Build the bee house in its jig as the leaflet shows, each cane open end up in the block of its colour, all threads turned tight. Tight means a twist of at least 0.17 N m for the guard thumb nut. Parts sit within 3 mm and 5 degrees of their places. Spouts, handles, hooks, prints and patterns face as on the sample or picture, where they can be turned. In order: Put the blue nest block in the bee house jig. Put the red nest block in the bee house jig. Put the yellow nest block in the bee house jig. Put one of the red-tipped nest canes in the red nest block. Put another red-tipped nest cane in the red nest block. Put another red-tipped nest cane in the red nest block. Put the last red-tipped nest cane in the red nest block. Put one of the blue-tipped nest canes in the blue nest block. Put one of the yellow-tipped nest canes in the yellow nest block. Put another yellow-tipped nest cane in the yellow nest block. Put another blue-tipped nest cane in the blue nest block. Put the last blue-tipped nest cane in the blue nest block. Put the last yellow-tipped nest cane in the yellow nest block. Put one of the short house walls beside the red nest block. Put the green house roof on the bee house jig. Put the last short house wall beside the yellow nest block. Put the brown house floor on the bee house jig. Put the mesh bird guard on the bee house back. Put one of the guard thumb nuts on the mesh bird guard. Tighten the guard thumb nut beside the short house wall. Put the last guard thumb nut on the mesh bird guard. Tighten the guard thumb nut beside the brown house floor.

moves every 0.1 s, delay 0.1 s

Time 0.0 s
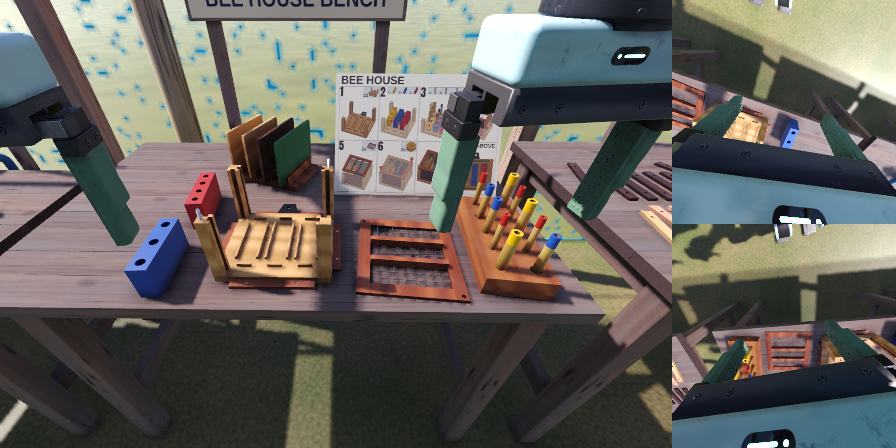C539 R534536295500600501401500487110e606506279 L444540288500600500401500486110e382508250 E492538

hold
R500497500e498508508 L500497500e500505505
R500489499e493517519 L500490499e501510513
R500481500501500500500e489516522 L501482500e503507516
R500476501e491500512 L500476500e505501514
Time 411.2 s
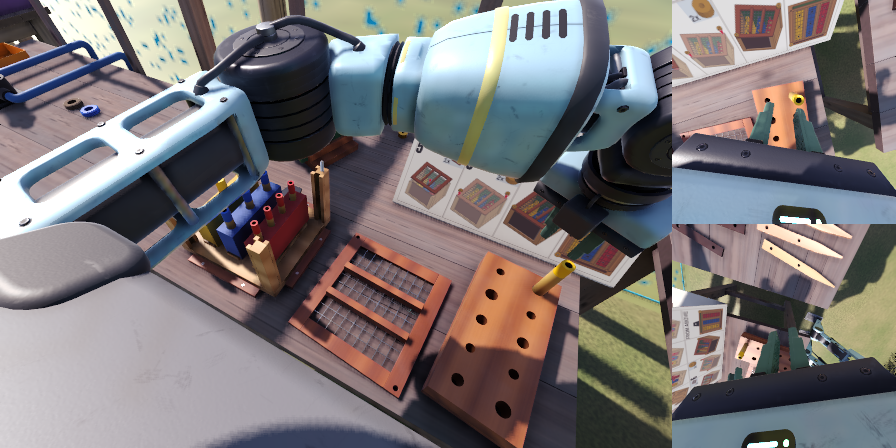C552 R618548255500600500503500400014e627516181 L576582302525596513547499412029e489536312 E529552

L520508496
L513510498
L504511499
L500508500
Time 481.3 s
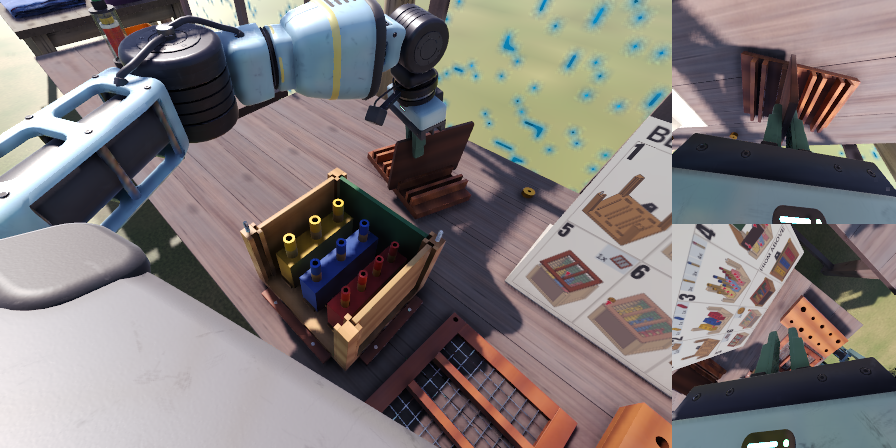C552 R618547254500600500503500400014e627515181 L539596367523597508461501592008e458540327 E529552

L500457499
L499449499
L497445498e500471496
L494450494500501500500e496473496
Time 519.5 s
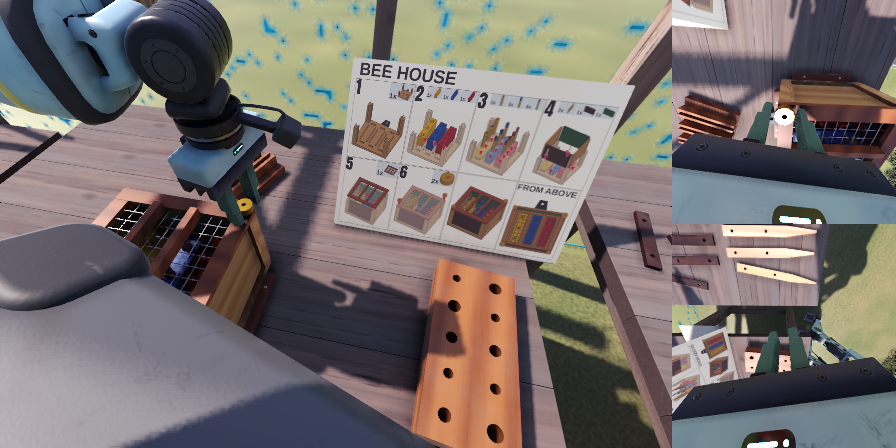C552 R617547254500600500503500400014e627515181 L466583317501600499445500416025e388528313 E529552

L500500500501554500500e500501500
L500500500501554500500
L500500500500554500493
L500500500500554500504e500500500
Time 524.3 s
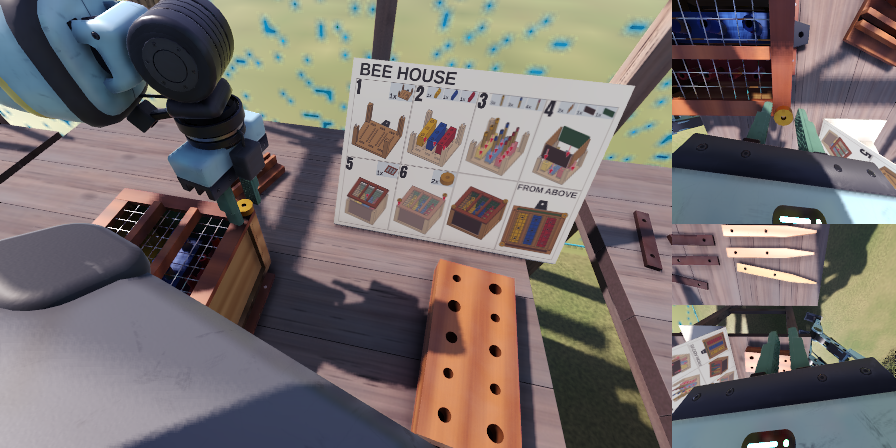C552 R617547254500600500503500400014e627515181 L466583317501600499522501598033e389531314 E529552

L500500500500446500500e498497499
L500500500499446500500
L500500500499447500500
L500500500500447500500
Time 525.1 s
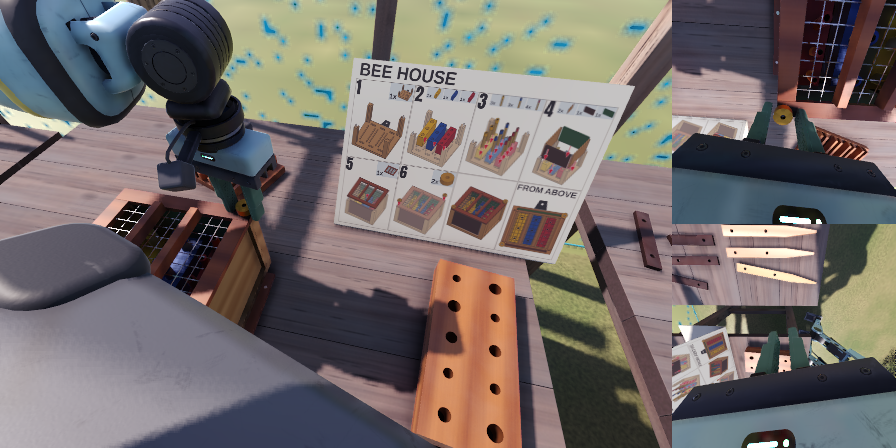C552 R618547254500600500503500400014e627515181 L466583317501600499404502527033e388530313 E529552

L500500500499447500500
L501499500500446500500
L500500500500446500500
L500500500499446500500e499496499
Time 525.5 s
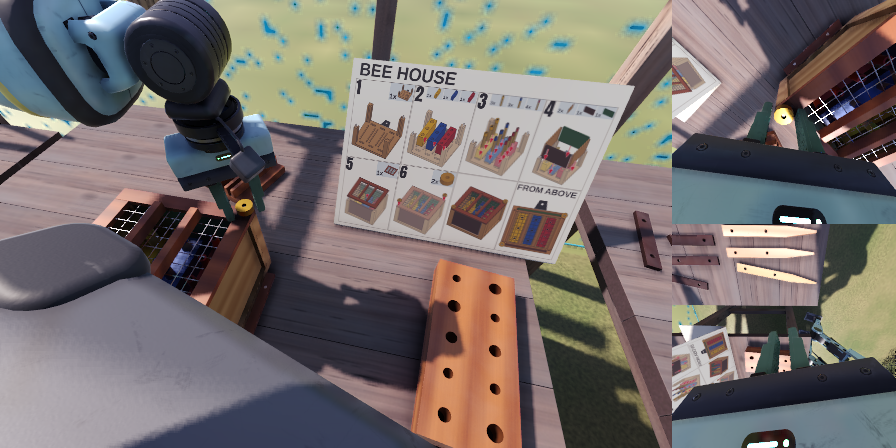C552 R618547254500600500503500400014e627515181 L466583317502600500413501450033e388529313 E529552

L500500500499450500500
L500500500500469500500
hold
L500500500500498500500
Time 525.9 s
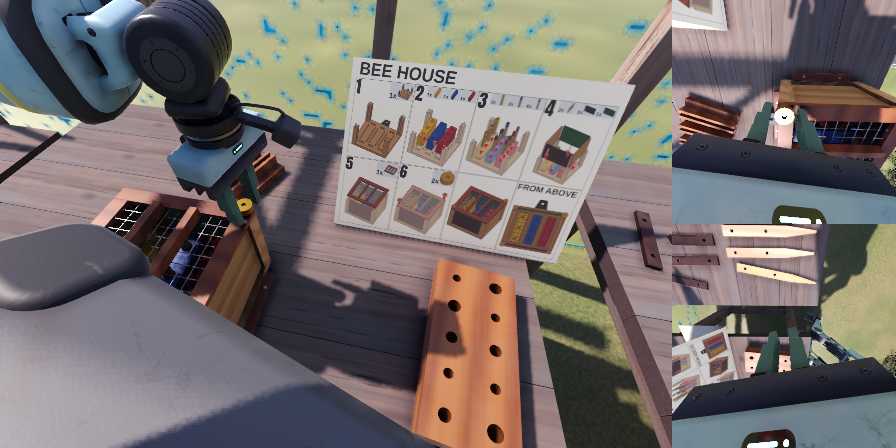C552 R617547254500600500503500400014e627515181 L466583317501600500463500407033e388528313 E529552

hold
hold
L500500500500523500485
L500500500501545500500
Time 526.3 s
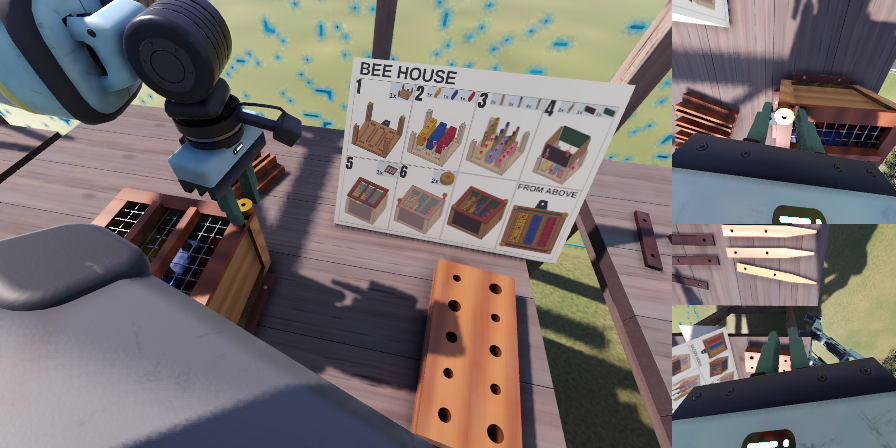C552 R617547254500600500503500400014e627515181 L466583317501600500465500406033e388528313 E529552

L500500500501553500500e499502500
L500500500500553500500
L500500500500554500500
L500500500501551500493e500500500
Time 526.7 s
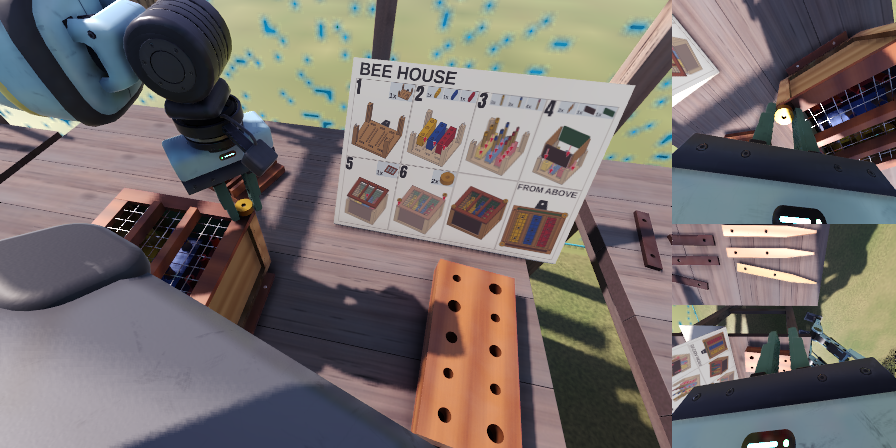C552 R617547254500600501503501400014e627515181 L466583317502600499411501454024e388529313 E529552

L499500500501539500504
L499500500500526500500
L499500500500519500500
L499500500500517500500
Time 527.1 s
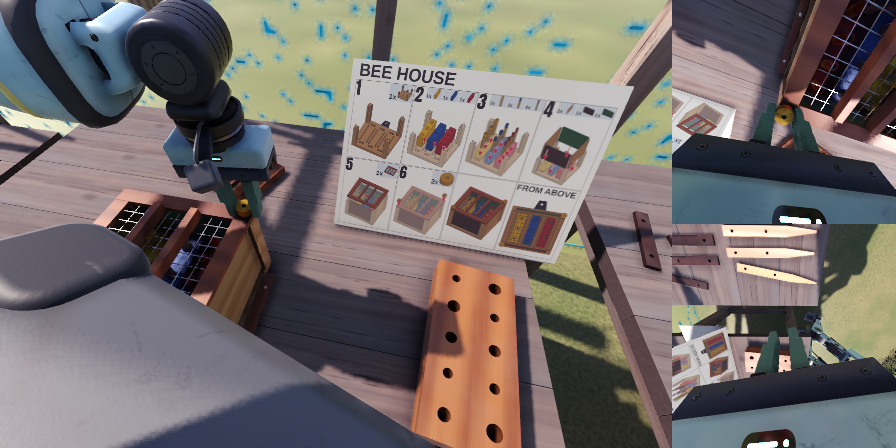C552 R618547254500600500503500400014e627515181 L466583317502600499401502515024e388530313 E529552

L499500500500518500500
L499500500500520500500
L499500500501532500500e500497499
L499500500501546500500
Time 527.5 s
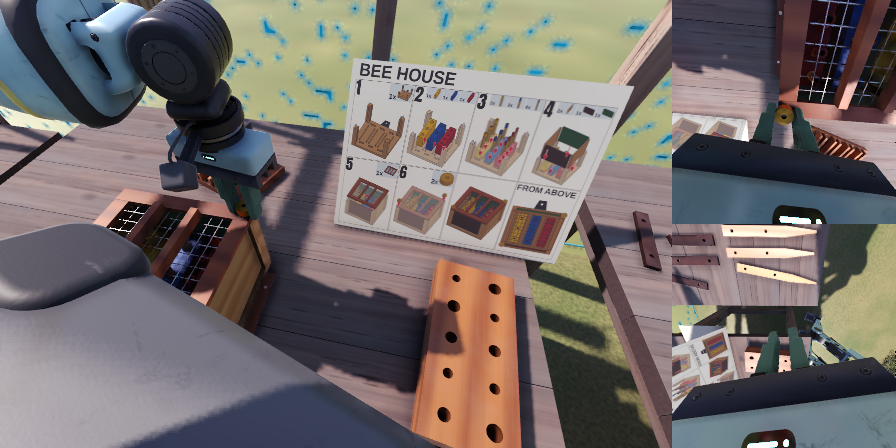C552 R618547254500600500503500400014e627515181 L466583317502600499410502544024e388530313 E529552

L499500500501552500500
L499500500500551500500
L499500500500539501500
L499500500501525501500
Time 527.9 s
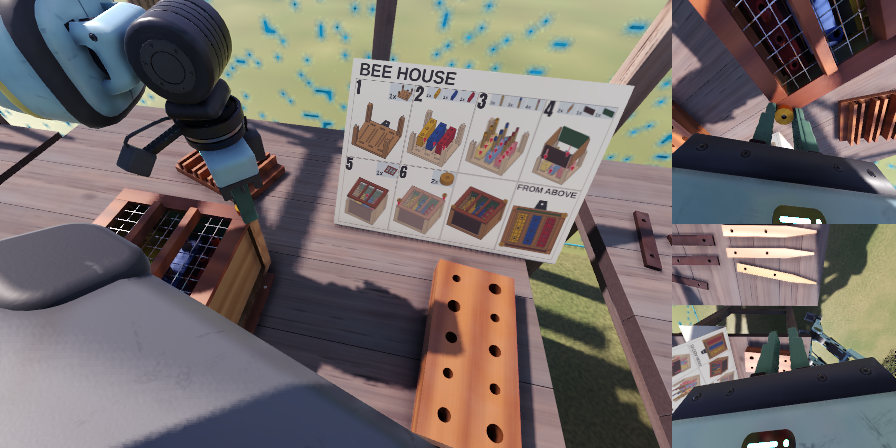C552 R618547254500600500503500400014e627515181 L466583317502600499457502590024e388531313 E529552

L499500500501519500500
L499500500500518500500e499497499
L499500500500518500500
L499500500500520500500
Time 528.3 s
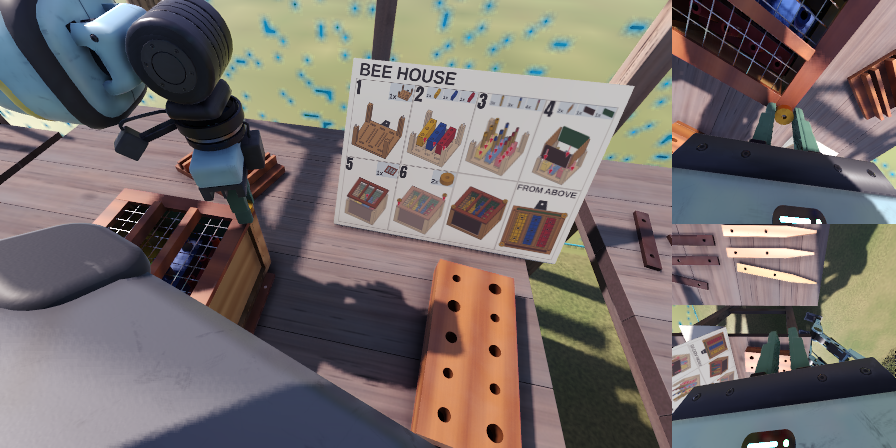C552 R618547254500600500503501400014e627515181 L466583317502600499489501599024e388531314 E529552

L499500500500532500500
L499500500501546501500
L499500501501552501500
L499500501501551500500e499499499
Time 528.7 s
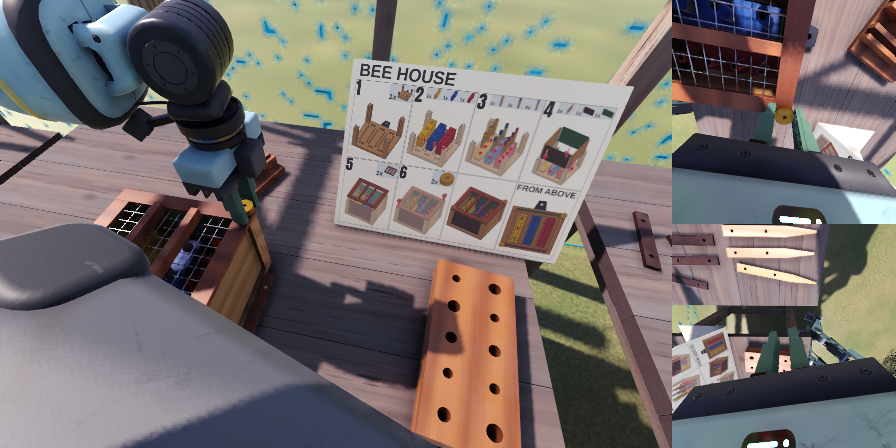C552 R618547254500600500503500400014e627515181 L466584317501600499546501589024e389532314 E529552

L499500501501539500500
L499500501501526500500
L499500501500519500500
L499500501500517500500
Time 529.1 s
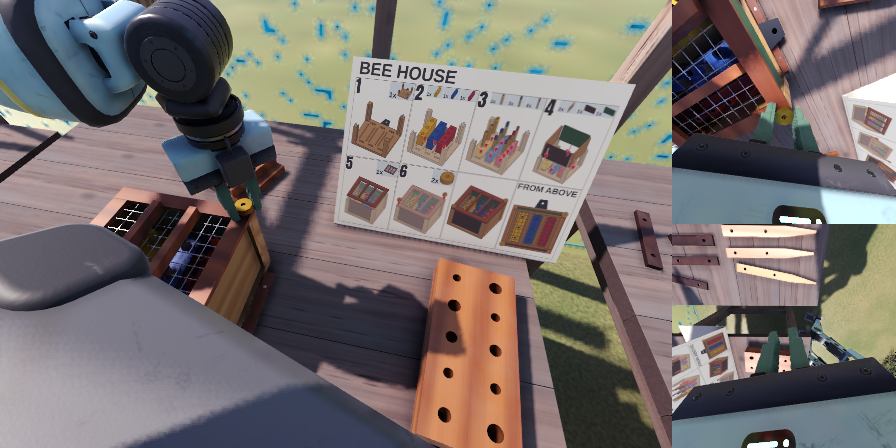C552 R617546254500600500503500400014e627515181 L466583317501600499584500554024e389531314 E529552

L499500501501517500500
L499500501501520500500
L499500501501533500500
L499500501501546500500e501500500
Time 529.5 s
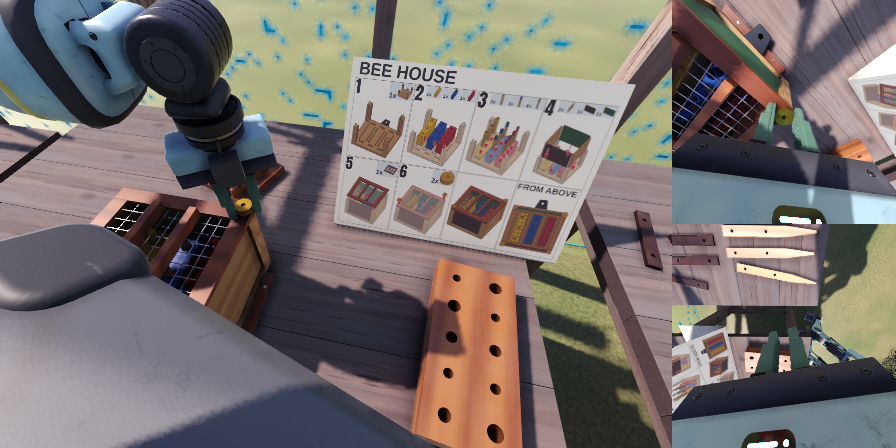C552 R617546254500600500503500400014e626515181 L466583317501600499596499526024e388532314 E529552

L499499500501552500500
L499499500501554500500
L499499500501554500500e499500499
L499499500501554500500
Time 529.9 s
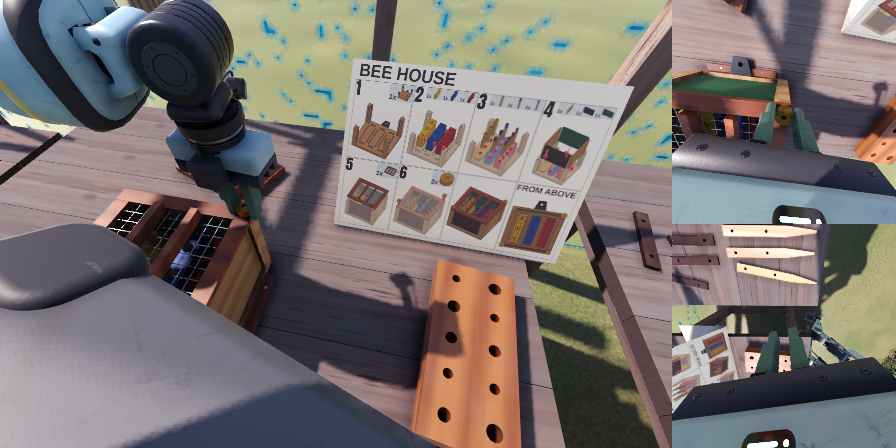C552 R618547254500600500503500400014e627515181 L466583317501600500587499451024e388533314 E529551

L499499500501554500500
L499499500500550501500
L499499500500532501500e501498500
hold
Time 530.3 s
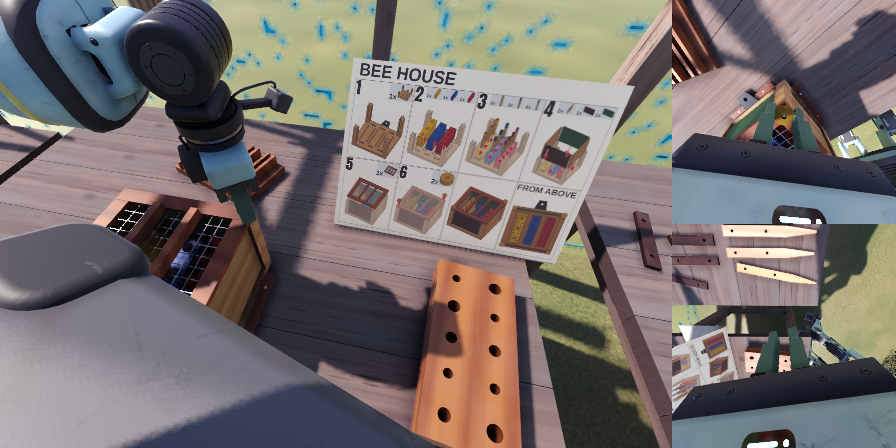C552 R618547254500600500503500400014e627515181 L466583317501600500531499405024e389533314 E529551

hold
hold
L500499501500500500504
L500499501500496500510
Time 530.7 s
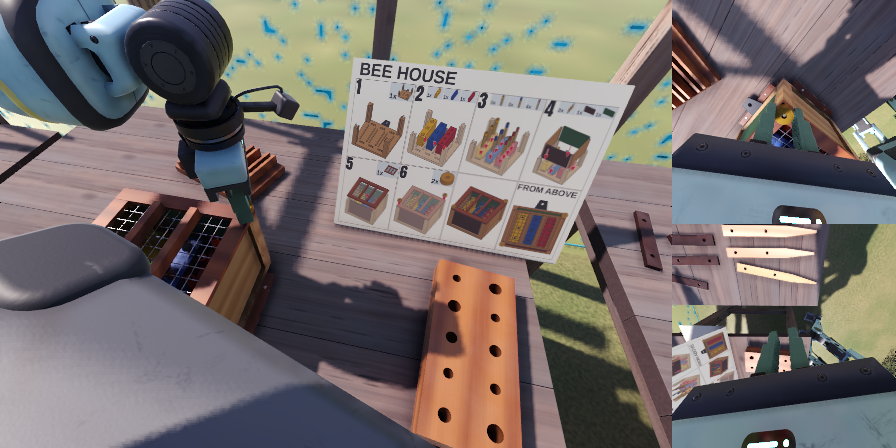C552 R617547254500600500503500400014e627515181 L466583317501600500527499404023e389532314 E529552

L500499501500477500500
L500499501500458500500
L500499501500448500500
L500500501500446500500e499496499
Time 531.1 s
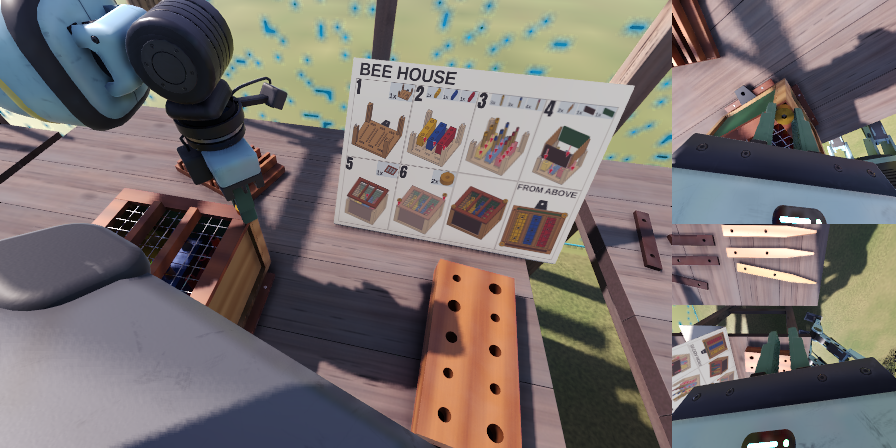C552 R617547254500600501503501400014e627515181 L466583317501600499564499423023e389533314 E529552

L500500501500445500500
L500500500500446500500
L500500500500446500500
L500500500500446500500e499496499
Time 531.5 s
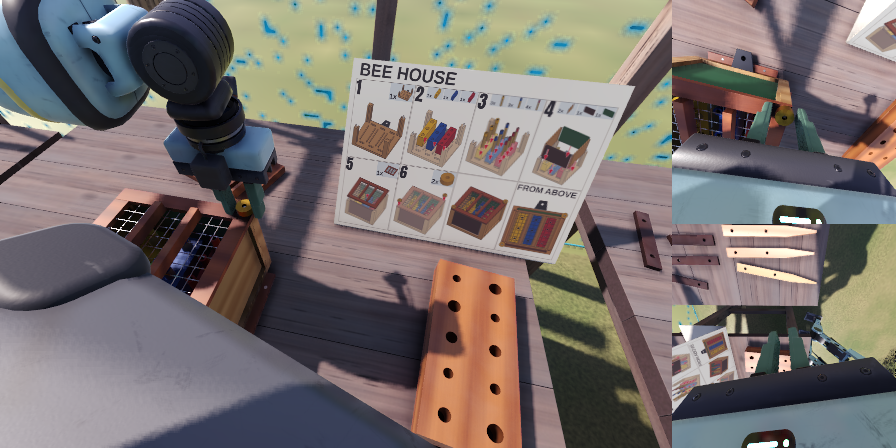C552 R618547254500600500503500400014e627515181 L466583317501600500600499504033e389532314 E529552

L500500500500447500500
L500499499500447500500
L500500499499446500500
L500500500499446499500e500498499
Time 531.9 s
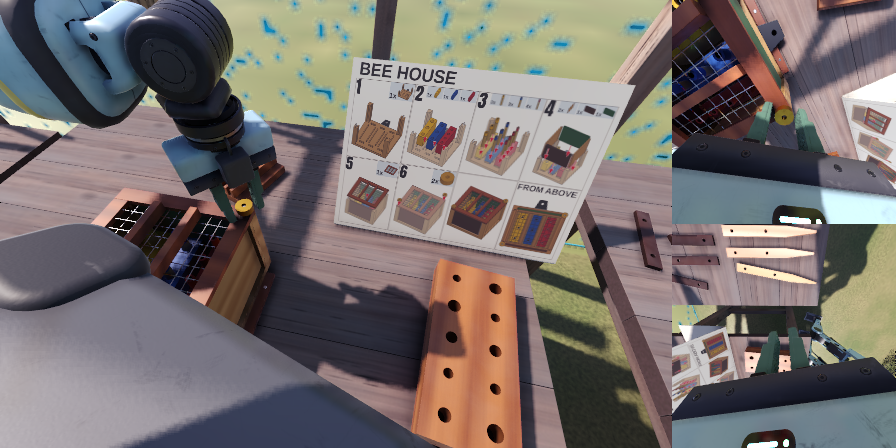C552 R617547254500600500503500400014e627515181 L466583317500600500574500567033e389531314 E529552

L500500501500446500500
L500500500500446500500
L500501500499447500500e499497499
L500500500499446500500
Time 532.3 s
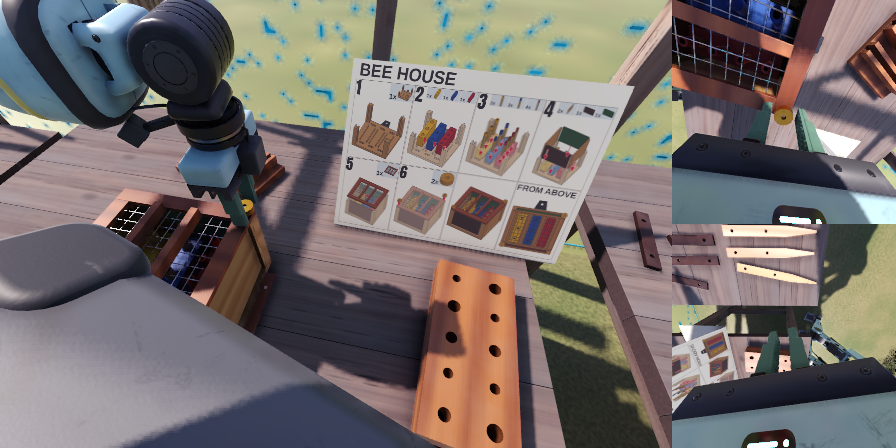C552 R618547254500600500503500400014e627515181 L466583317501600499492501600033e389530314 E529551

L500499500500446500500
L500499500500447500500
L500500500500447500500
L500501500499447499500e498497498
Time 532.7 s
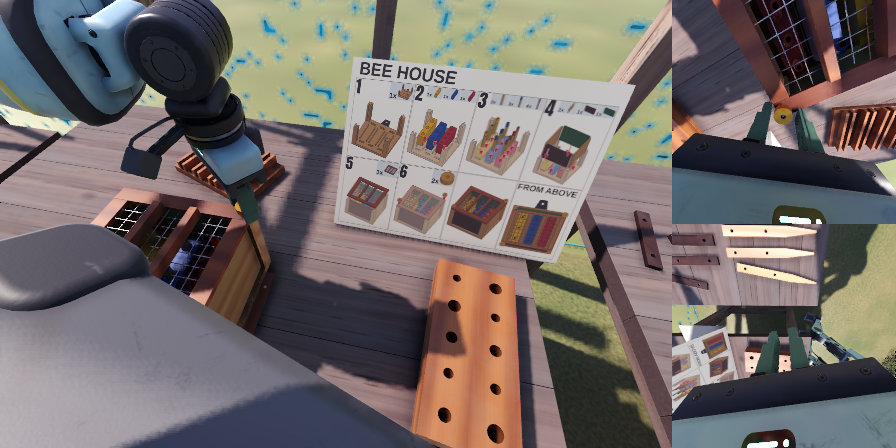C552 R617546254500600500503500400014e627515181 L466583317501600499429501571033e389530314 E529552

L500501500499446499500
L500499500500446500500
L500500500500446500500
L500500500500446500500e499496499
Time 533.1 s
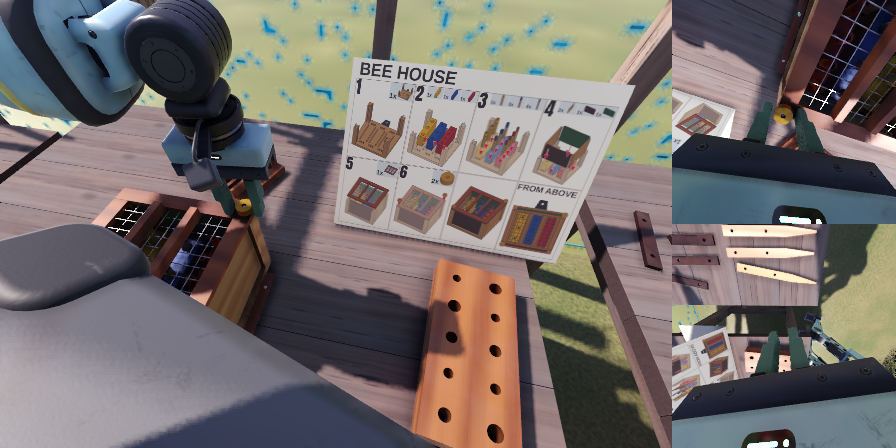C552 R617547254500600500503500400014e627515181 L466583317501600500401501488033e388529313 E529552

L500500500499447500500
L500500500499447500500
L500500500500446500500
L500500500500450500500e498496499
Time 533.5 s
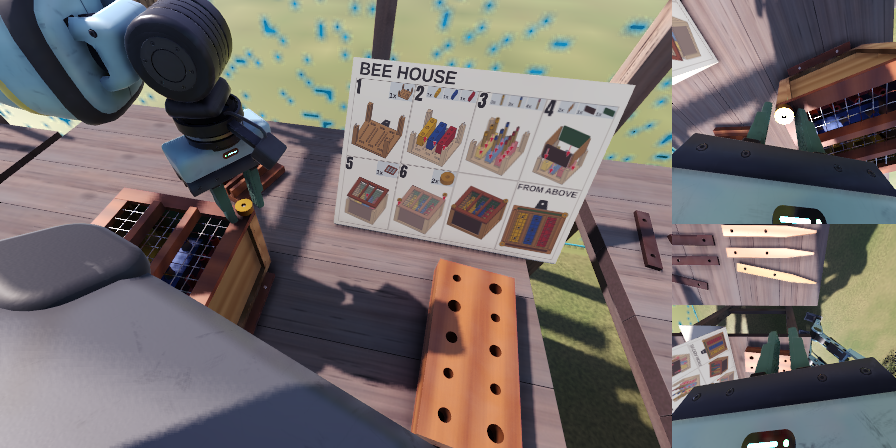C552 R617547254500600500503500400014e627515181 L466583317501600500440500420033e389528313 E529552

L500500500500469499500
L500500500500489500500
hold
hold
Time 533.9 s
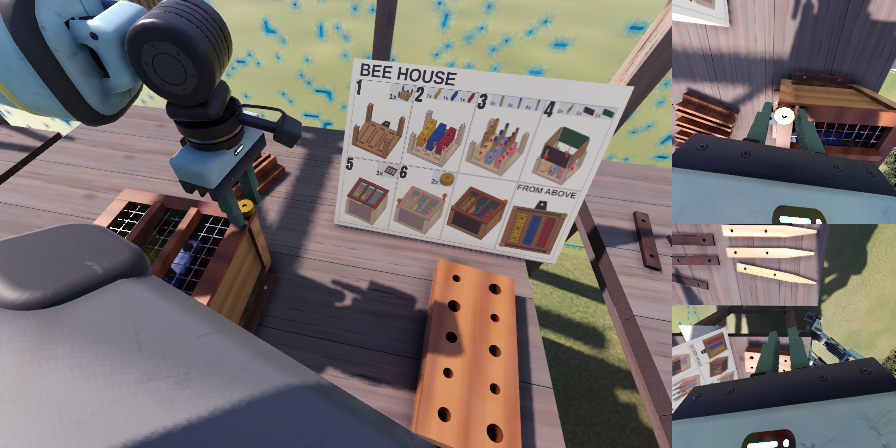C552 R618547254500600500503500400014e627515181 L466583317501600500465500406033e389528313 E529552

L500500500500523500485
L500500500500545500500
L500500500500553500500
L500500500500553500500e500500500
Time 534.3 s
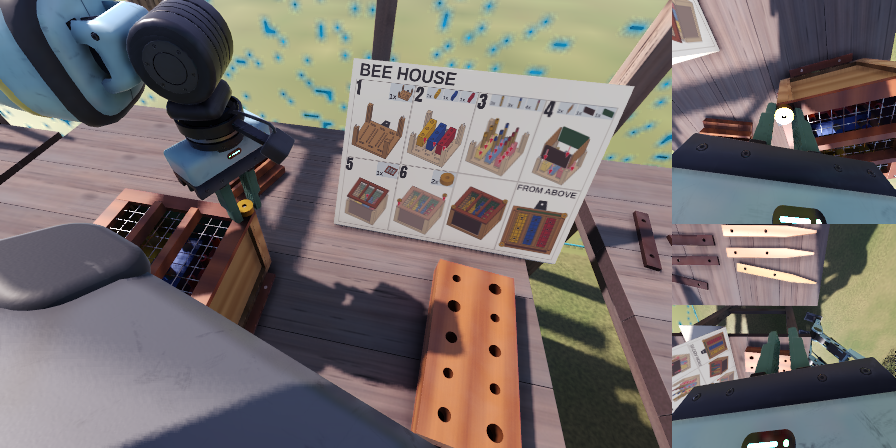C552 R618547254500600500503500400014e627515181 L466583317501600499429500429024e389529313 E529552

L500500500501554500500
L500500499501554500494
L500500499500554500500
L499500499500554500500e501501500
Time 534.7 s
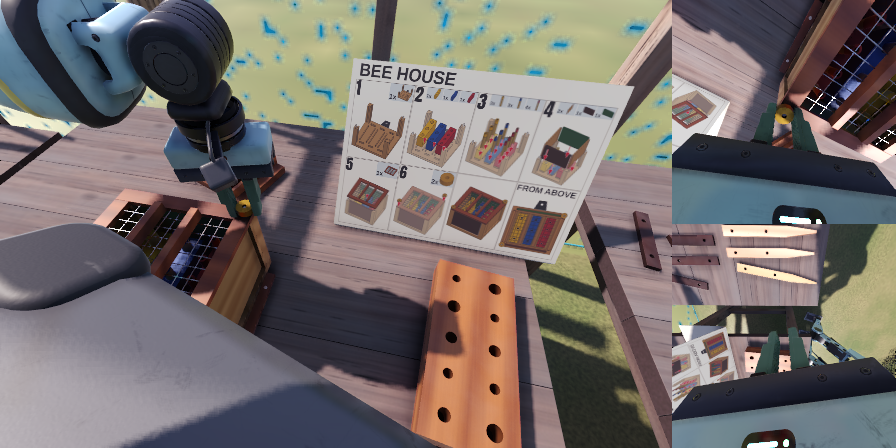C552 R618547254500600500503500400014e627515181 L466583317501600500400501502023e389530313 E529552

L499500499500554500500
L499500499500554501500
L499500499501554501500e502500501
L498499500501554500500
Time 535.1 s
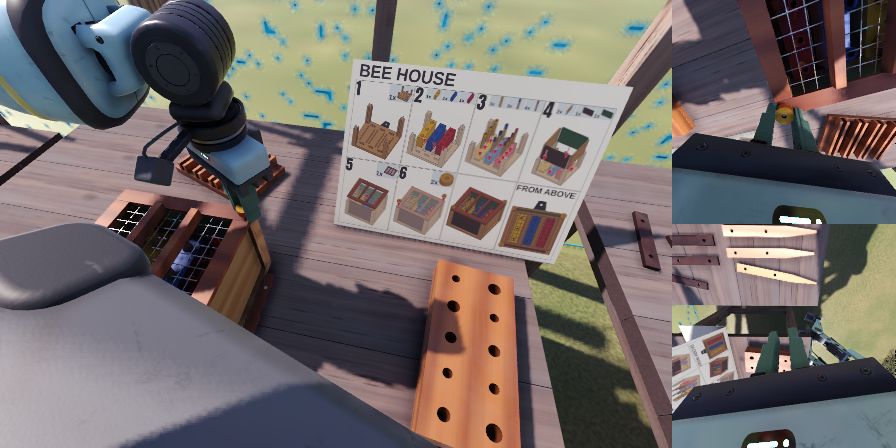C552 R618548254500600500503500400014e627515181 L466584317501600499433501574023e389531314 E529552

L498499500501553501500
L498500500501554501500e500500500
L498499500501554501500
L498499500501553501500
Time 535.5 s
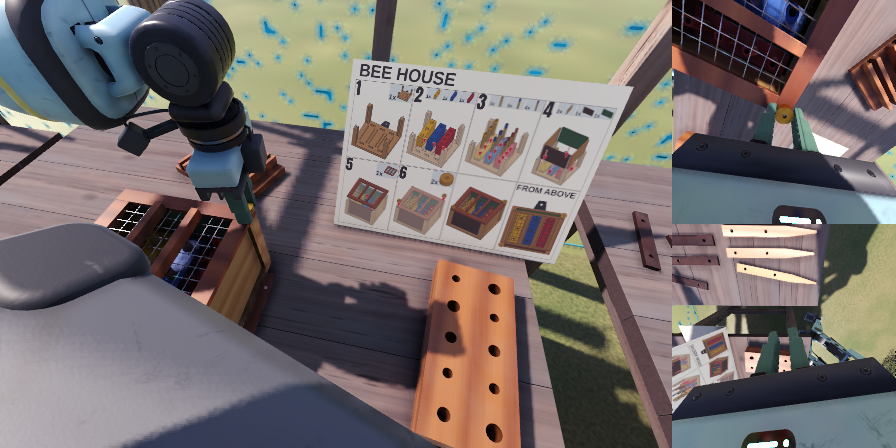C552 R618547254500600500503500400014e627515181 L466584317501600499507501600023e389531314 E529552

L498499501501554501500
L498499501501554501500e498498499
L498499501501553500500
L498499502501553500500
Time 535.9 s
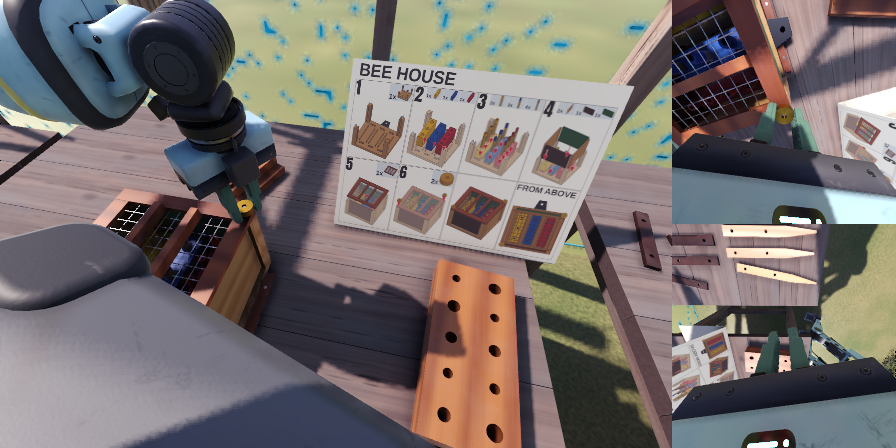C552 R617547254500600500503500400014e626515181 L466583317501600499583500556023e389531314 E529552

L498499502501554500500
L499499502501553500500e500501500
L499499502501553500500
L499499502502554500500
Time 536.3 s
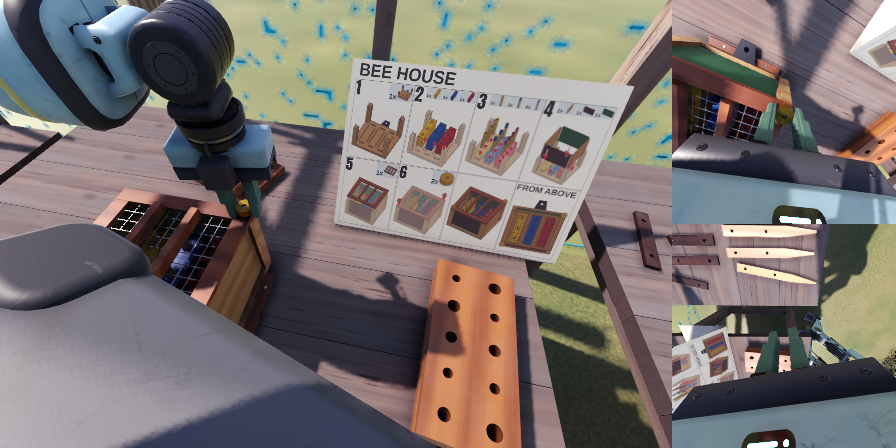C552 R618547254500600501503501400014e627515181 L466584317501600499598499479023e389533314 E529551

L499499502502554500500e500500499
L500499501501553500500
L500499501501553500500
L500499501501550500500e501500500
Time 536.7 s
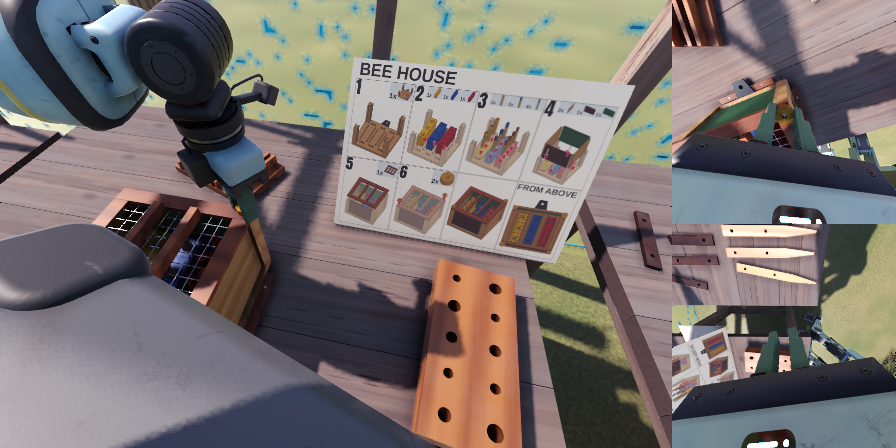C552 R618547254500600500503500400014e627515181 L466583317501600500561499421023e389532314 E529552

L500499501501532500500
hold
hold
L501499500500500500500
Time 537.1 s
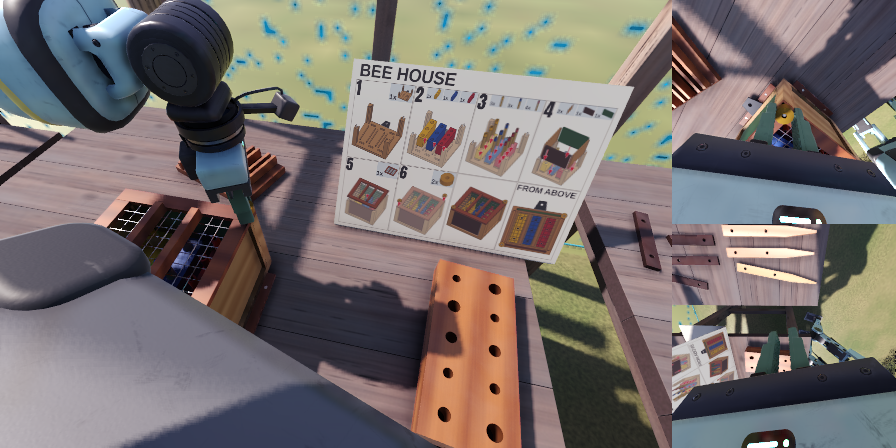C552 R618547254500600500503500400014e627515181 L466584317501600500527500404023e389533314 E529552

hold
L501499500500496500510
L500499500500478500500
L500500500500458500500
L500501500500448500500e499496499
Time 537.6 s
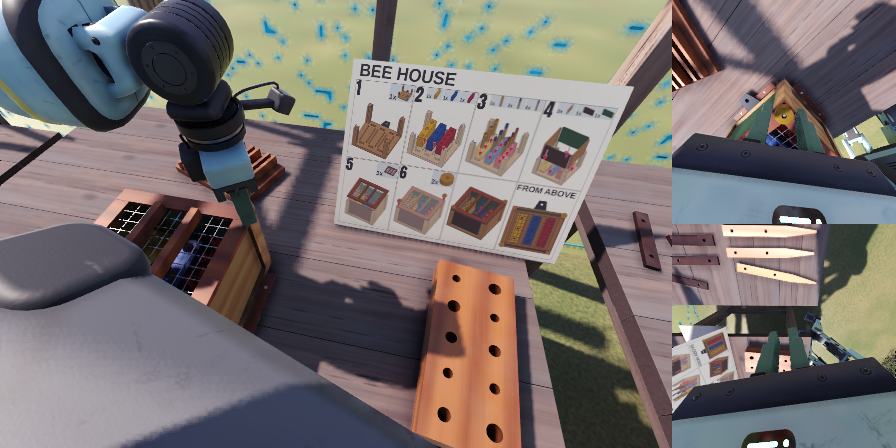C552 R618547254500600500503500400014e627515181 L466583317501600500548500412033e389533314 E529552

L500500500499446500500
L500499500499446499500
L500500500500446500500
L500501500500446500500e501498500
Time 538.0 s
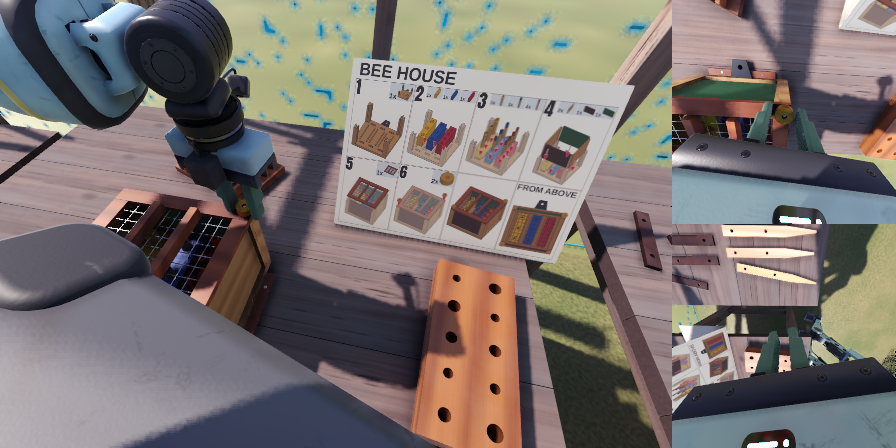C552 R618547254500600500503500400014e627515181 L466583317501600500596499474033e389532314 E529552

L500500500500446500500
L500499500500446500500
L500500500499447500500e501497500
L500501500499447500500
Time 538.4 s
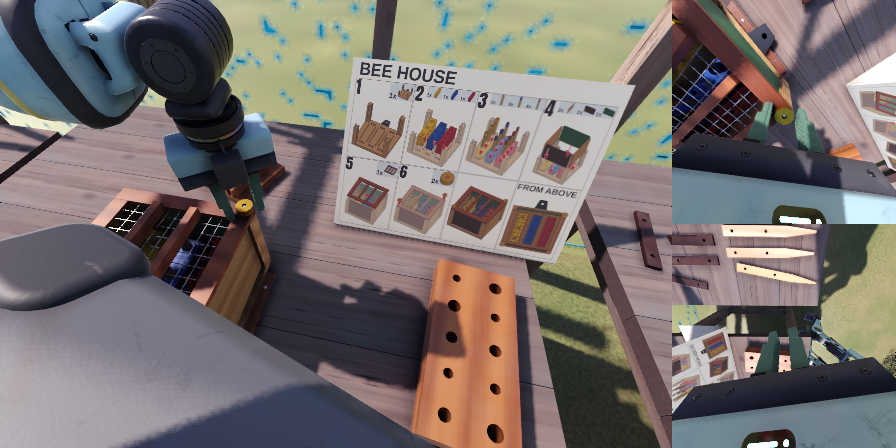C552 R617547254500600500503500400014e627515181 L466583317501600500586499552033e389531314 E529552

L500500500500446500500
L500500500500447500500
L500500500500447499500e498497498
L500500500500446499500
